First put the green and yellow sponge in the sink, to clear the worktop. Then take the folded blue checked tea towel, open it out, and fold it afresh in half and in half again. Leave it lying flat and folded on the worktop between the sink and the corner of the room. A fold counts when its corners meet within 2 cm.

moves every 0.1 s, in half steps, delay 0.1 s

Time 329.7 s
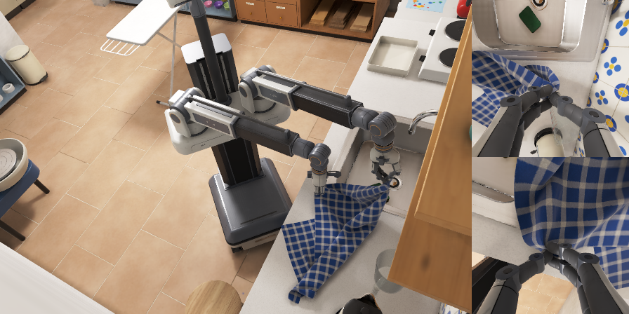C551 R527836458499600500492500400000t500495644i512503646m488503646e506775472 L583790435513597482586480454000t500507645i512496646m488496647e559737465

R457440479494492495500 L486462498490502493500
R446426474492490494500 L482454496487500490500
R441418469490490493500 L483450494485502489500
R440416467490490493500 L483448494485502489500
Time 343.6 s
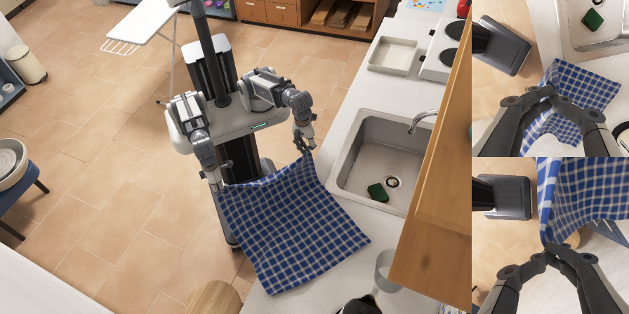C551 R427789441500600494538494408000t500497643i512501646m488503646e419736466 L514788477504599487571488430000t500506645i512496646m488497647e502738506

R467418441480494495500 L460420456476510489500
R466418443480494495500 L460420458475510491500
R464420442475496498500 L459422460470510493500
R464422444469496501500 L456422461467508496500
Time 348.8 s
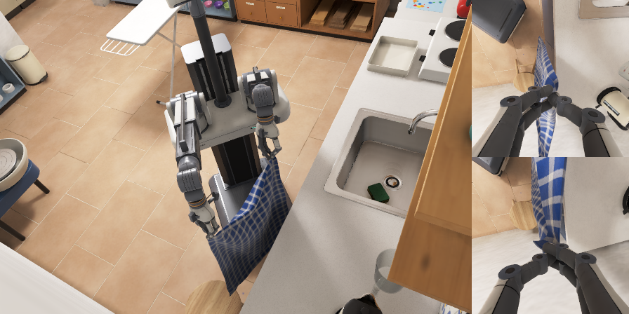C551 R427781391504597476581483444000t500501641i512497644m488502645e419730429 L483781467500595470581483444000t500506644i512496646m488497647e481735507

R549584526513494501500 L531584538531494503500
R549586526513492501500 L531584538531494503500
R549584526514492504500 L531584538531494503500
R549584526514494504500 L531584538531494503500
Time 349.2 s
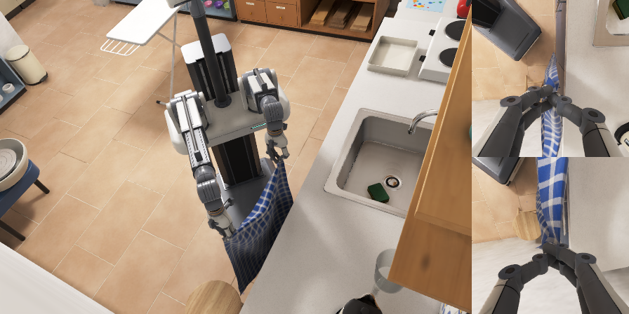C551 R438799396503599485584489446000t500501641i512497644m488502646e428745429 L489799475498600492583497445000t500506644i512496646m488497647e486748503

R549584526514494504500t500519487 L531584538531494503500
R546578525513494501500 L530578535529496504500
R541568521511494500500 L527570532527496503500
R531552518508496501500 L521554527521496503500
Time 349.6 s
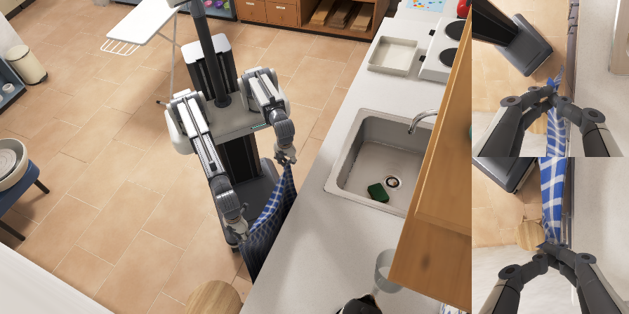C551 R448817402501600495586497450000t500501641i512497644m488502646e438759428 L496817483495599514585512449000t500506644i512496646m488498647e493761499

R522538514506496501500 L513538519514496502500
R512518508 L506518511
R503504503 L502504505503500499500
R499496502500500500500
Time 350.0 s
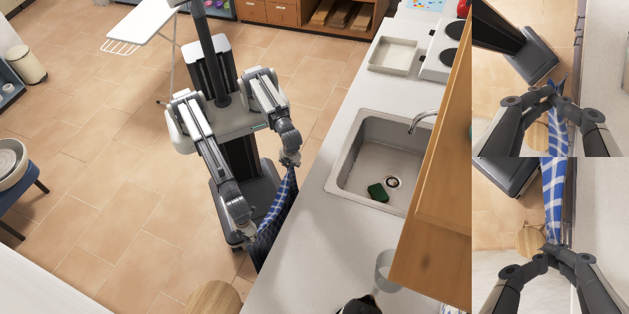C551 R453826404500600500588500452000t500501641i512497644m488502646e442767427 L499826487492597524586519453000t500506644i512496646m488498647e496769497

hold
hold
hold
hold
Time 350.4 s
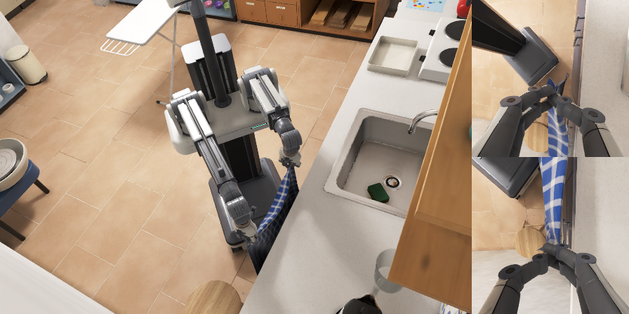C551 R453826404500600500588500452000t500501641i512497644m488502646e443767427 L499826487493597525586518452000t500506644i512496646m488498647e496769497

R497496501 L497498501
hold
hold
hold
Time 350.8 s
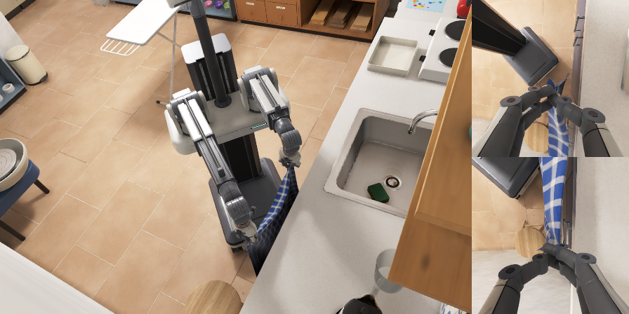C551 R453826404500600500588500452000t500501641i512497644m488502646e442766427 L499826487493597525586518452000t500506644i512496646m488498647e496769497

R513488495496500498500 L513488495496500498500
R530478487493502497500 L532478488495500498500
R551466479488502492500 L552466477488498497500
R565460472484502491500 L565460472486498496500
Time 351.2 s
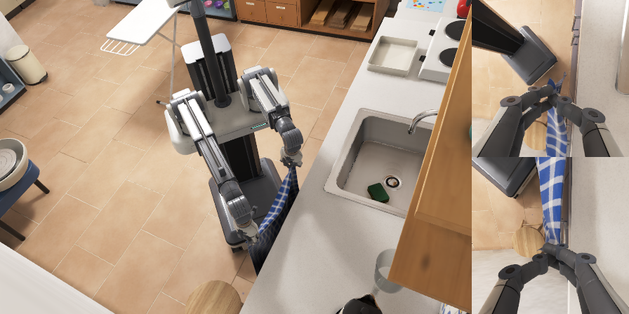C551 R456824403501600498587498452000t500501641i512497644m488502646e444765427 L502824486494597523586517452000t500506644i512496646m488498647e498768496

R571456468483500490500 L570456470485498495500
R571454468481500489500 L573454469483500494500
R570452470481502489500 L571452468483500494500
R568450469481502489500 L568450469483498494500
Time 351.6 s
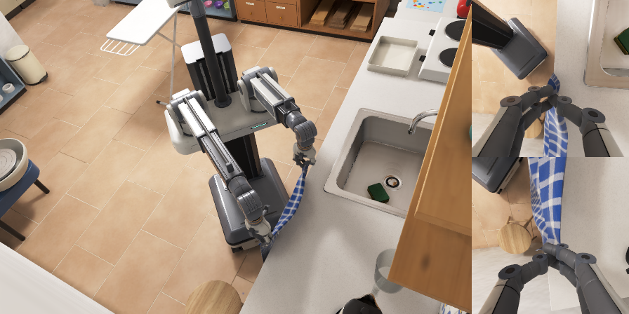C551 R470816396508599486587486452000t500501641i512497644m488502646e453759426 L516816479496599512587509451000t500505644i512496646m488498647e508760495

R566448470480502487500 L566446470485498493500
R561444470479502484500 L563442471485500493500
R559440471477504479500 L561440472488500492500
R558436473474506471500 L559436471490500493500
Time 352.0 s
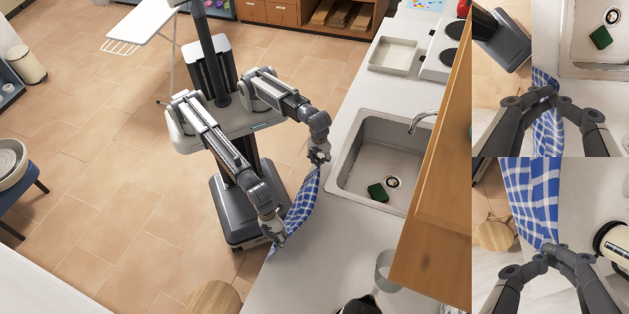C551 R484806389516595473584472453000t500501641i512497644m488502646e461752427 L530806472500600501587501451000t500505644i512496646m488498647e518751493

R553434475472508465500 L554434472492500494500
R550434476472508465500 L552430473492500494500
R548432476471508467500 L551428475493500492500
R548430476471508467500 L550428476493500492500
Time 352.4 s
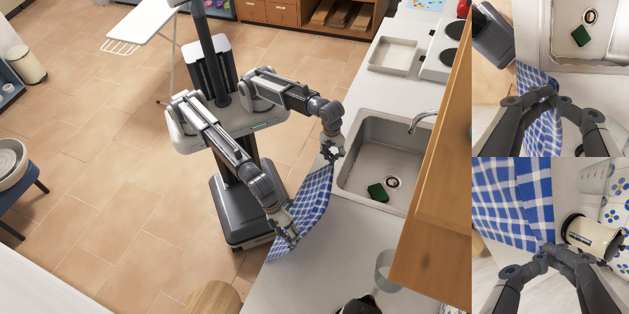C551 R497791382536581453571444457000t500501641i512497644m488502646e462746432 L543791465504600494587494452000t500505644i512496646m488498647e529737488

R548430476472508465500 L550428476491500491500
R548430476473508466500 L549428474490500493500
R548430476473508466500 L549426474492500494500
R548430476471508467500 L549426474492500494500
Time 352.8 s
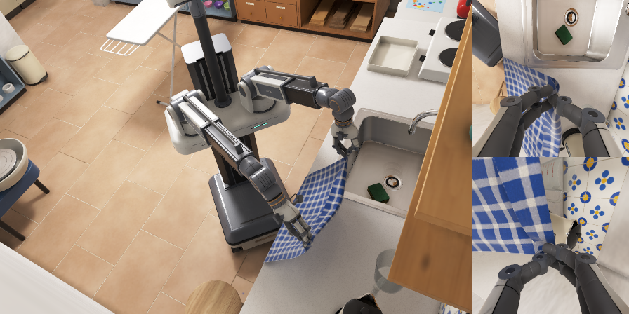C551 R507778377548563439555424465000t500501641i512497644m488502646e464745435 L553778460509599489587487452000t500505644i512496646m488497647e534728486

R550432476471508467500 L548428476493502492500
R550432476473508468500 L548428476493502492500
R545436478474508469500 L545432478492500494500
R539444480475506472500 L539440480494500495500
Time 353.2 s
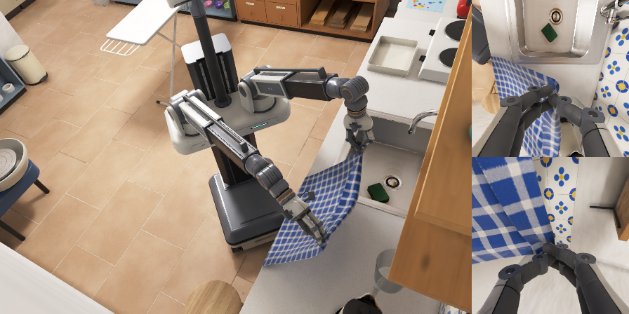C551 R518764371556539426534409478000t500501641i512497644m488502646e469746436 L564764454513598484586481452000t500505644i512496646m488497647e542715482

R531454485481506478500 L531452485495500496500t500474483
R520466489487504485500 L522466490495500496500
R511480496493502492500 L511480496
R502490501495500496500
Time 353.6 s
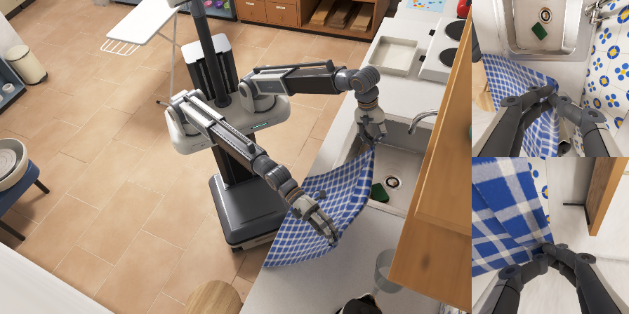C551 R525755367557520420519402489000t500501641i512497644m488502646e474747435 L571754450515597480585477453000t500505644i512496646m488497647e547707480

hold
hold
hold
hold
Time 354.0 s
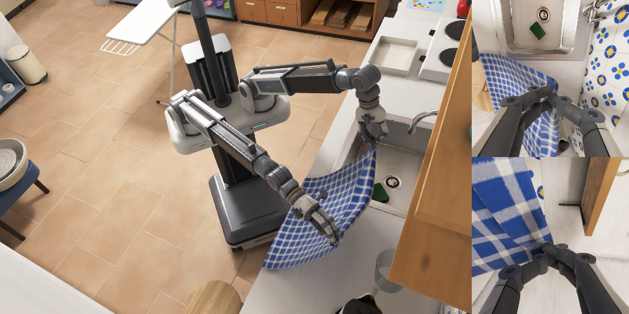C551 R525754367558517420517402491000t500501641i512497644m488502646e475748435 L571753450516597479585476453000t500505644i512496646m488497647e548706480

R497498503 L497496503
R497498503500502500500
hold
L497496503
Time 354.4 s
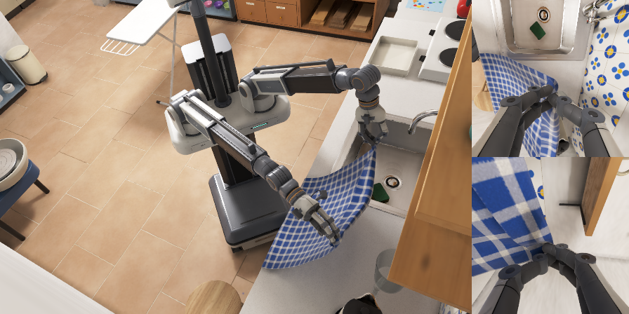C551 R525754367557517420517402491000t500501641i512497644m488502646e475748436 L571753450516597479585476453000t500505644i512496646m488497647e548706480

hold
hold
hold
R497490503499500497500 L498490504
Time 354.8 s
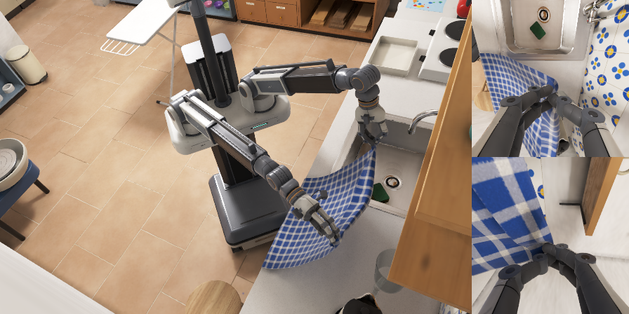C551 R525754367557517420517402491000t500501641i512497644m488502646e475748436 L571753450516597479585476453000t500505644i512496646m488497647e547706480

R497484503498500495500 L498482504
R497474503495500491500 L498474504498500499500
R497468501493500490500 L497470503
R497466501492500488500 L497468503497500497500
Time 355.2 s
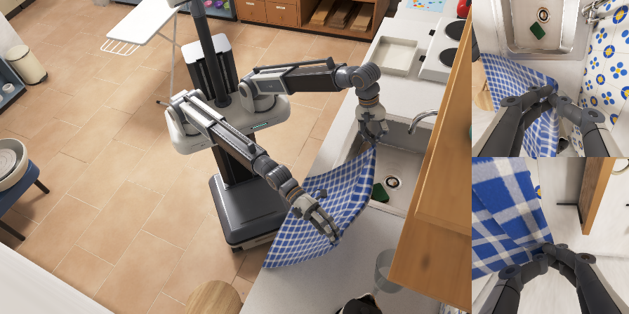C551 R525751367558513420513401493000t500501641i512497644m488502646e474747436 L571750450516596479585476453000t500505644i512496646m488497647e547703480

R497468501492502488500 L497466503
R497470503494502489500 L497468503
R498470504493500490500 L498470504498500499500
R498476504495500491500 L498476504
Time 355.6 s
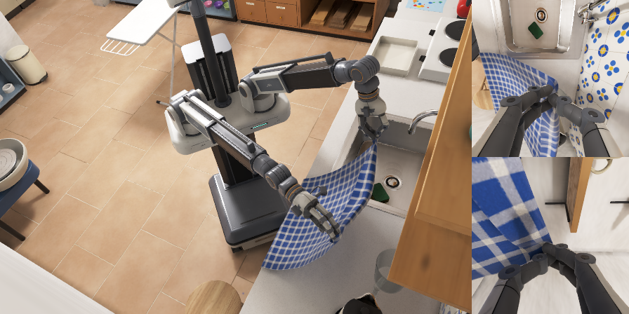C551 R525745367558505419505400497000t500501641i512497644m488502646e474746436 L571744450517596478585474453000t500505644i512496646m488497647e547698481

R497482501 L498482504498500499500
R497490503499500497500
R497494503
hold
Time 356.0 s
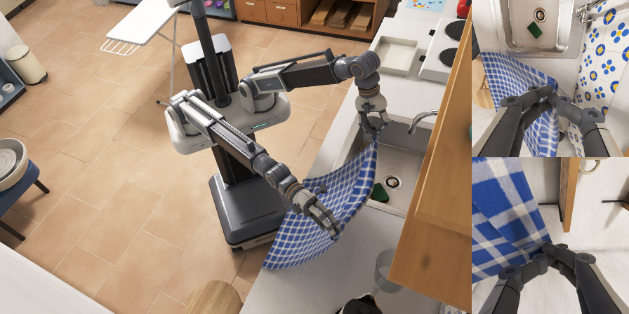C551 R525742367558502419502400499000t500501641i512497644m488502646e474746436 L571742450518596477584473454000t500505644i512496646m488497647e547696481

R499496502
hold
L497496503
R491490505 L491490505495502496500
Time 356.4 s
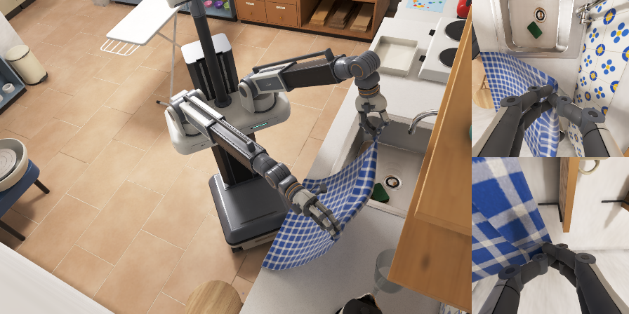C551 R525742367558502419502400499000t500501641i512497644m488502646e474746436 L571742450518596477584473454000t500505644i512496646m488497647e547696481

R485484509501502503500 L484484511491502491500
R476474515502502505500 L475476517485504485500
R470468519504502506500 L469472521479506479500
R465464519504502506500 L463468523475508478500
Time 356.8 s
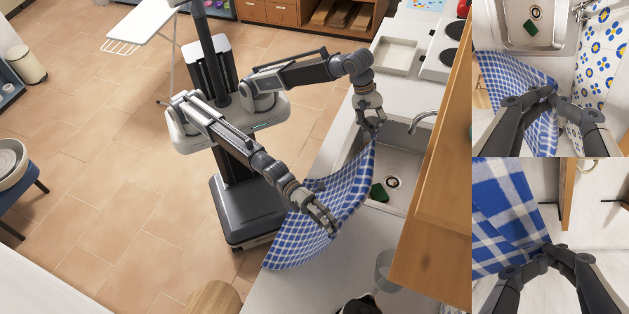C551 R522739369558504418504400498000t500501641i512497644m488502646e471741439 L568739452524592469581463454000t500505644i512496646m488497647e539696489

R465464519503502508500 L463466523475508478500
R465464519503502508500 L464466521475508478500
R467462520505502509500 L463468523475508478500
R466462522506502507500 L463468523475508478500
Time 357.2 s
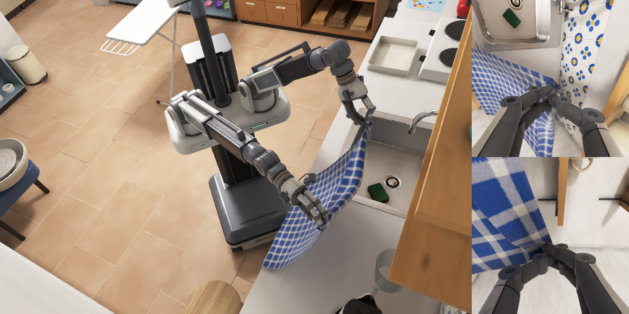C551 R515733372556510418510401495000t500501641i512497644m488502646e466733442 L561732455536580452571443458000t500505644i512496646m488497647e526699503

R466462522504502506500 L465468524475508478500
R468466518504502506500 L469470521477508479500
R471470516504502506500 L470472519478506481500
R476474514502502505500 L476478515481506483500
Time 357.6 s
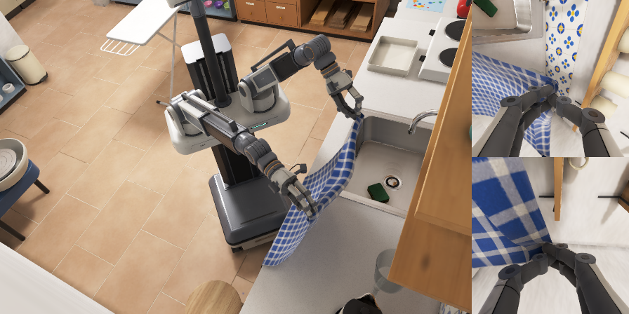C551 R509726376555515418515401492000t500501641i512497644m488502646e461725446 L555726459544565437559427466000t500505644i512496646m488497647e516704514

R482480512500502504500 L482482512486504487500
R490486509 L488488508
hold
hold
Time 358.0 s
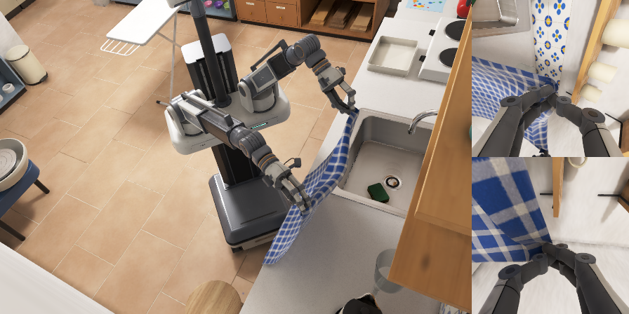C551 R506723378553517417517402491000t500501641i512497644m488502646e460722447 L552723461547556431553420471000t500505644i512496647m488497647e513706518

hold
hold
hold
L501498503
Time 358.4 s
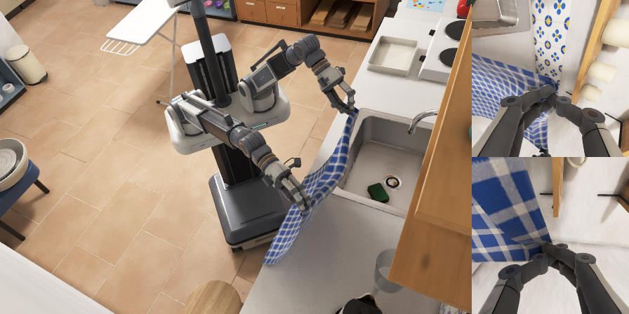C551 R506723378553517417517402491000t500501641i512497644m488502646e460722447 L552723461546556432553420471000t500505644i512496647m488497647e513706518

hold
hold
hold
hold
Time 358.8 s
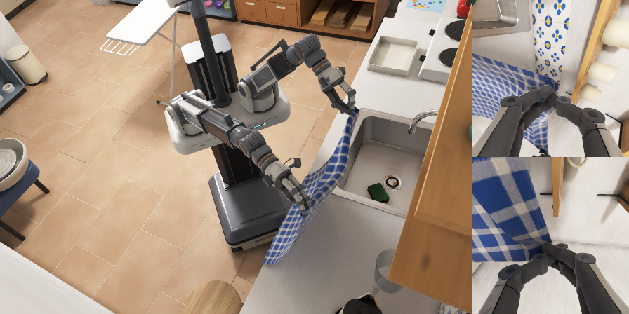C551 R506723378553517417517402491000t500501641i512497644m488502646e460722447 L552723461546556432553421471000t500505644i512496647m488497647e513706518

R497494503 L497494503496502494500
R495490502 L494492504492504488500
R494484504 L493488506486504483500
R493482506 L493486506483506479500
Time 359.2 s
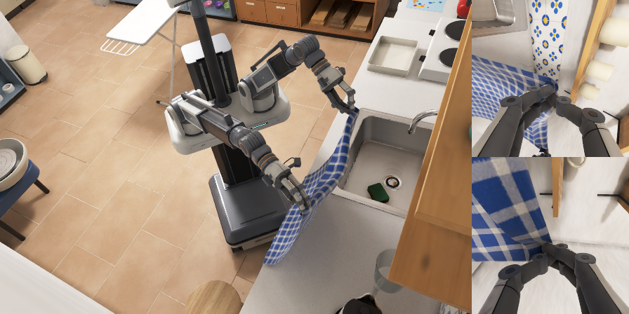C551 R506722378553517417517402491000t500501641i512497644m488502646e460722447 L552722461548553430550418472000t500504644i512496647m488497647e512707519

R493484506 L493486506487504481500
R494488504 L496490505490504487500
L497492503494502493500
R499494502
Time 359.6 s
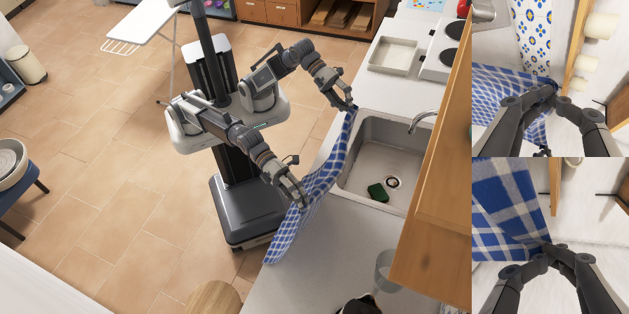C551 R505720378553517417517402491000t500501641i512497644m488502646e459720447 L551720461551539423538410479000t500504643i512496647m488496647e509713523

hold
hold
hold
hold
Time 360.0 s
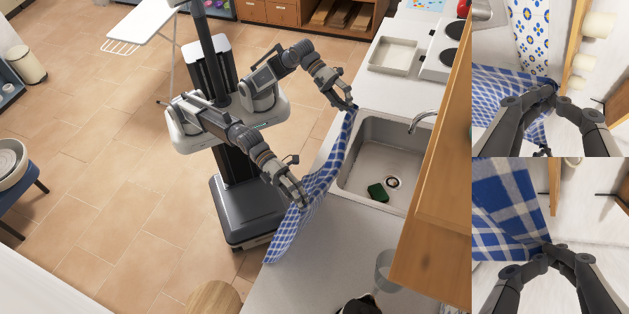C551 R505720378553517417517402491000t500501641i512497644m488502646e459719447 L551719461551539423538410480000t500504643i512496647m488496647e509713523

hold
hold
hold
hold
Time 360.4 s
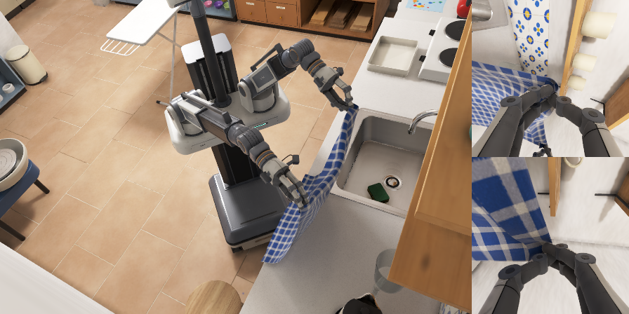C551 R505720378553517417517402491000t500501641i512497644m488502646e459719447 L551719461551539423538410480000t500504643i512496647m488496647e509713523

hold
hold
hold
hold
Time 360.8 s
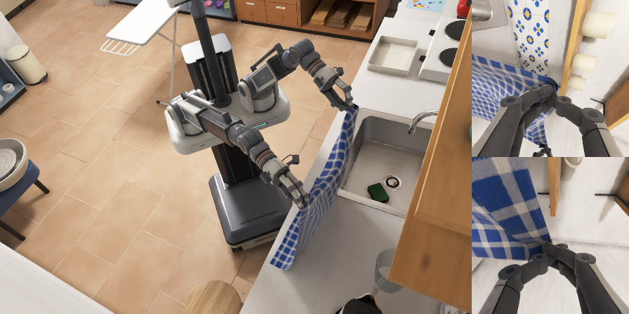C551 R505720378553517417517402491000t500501641i512497644m488502646e459719447 L551719461551539423538410480000t500504643i512496647m488496647e509713523

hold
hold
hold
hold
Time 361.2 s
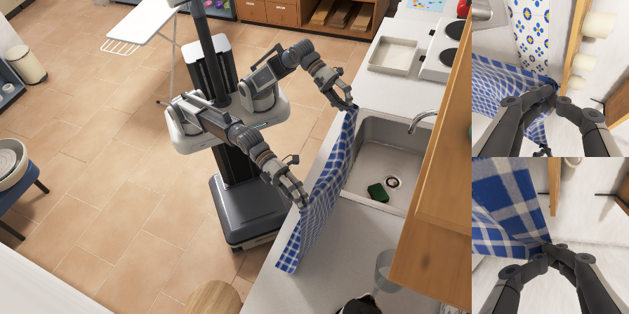C551 R505720378553517417517402491000t500501641i512497644m488502646e459719447 L551719461551539423538410480000t500504643i512496647m488496647e509713523

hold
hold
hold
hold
